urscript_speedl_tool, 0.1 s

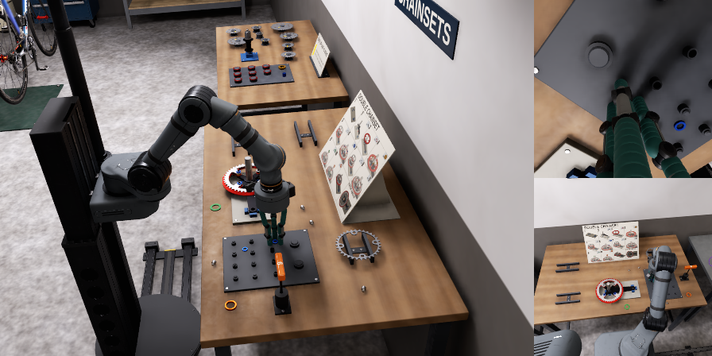R -29 1048 1191, 1 100 0, 3 0 -100, 22. Base. Camera 1070, -3 57 82, 100 5 0

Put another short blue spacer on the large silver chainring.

speedl(in_tool([0.000, 0.000, 0.000, 0.00, 0.00, 0.00]), a=5)
rq_move(229)
set_base([0.000, 0.000, 0.00])
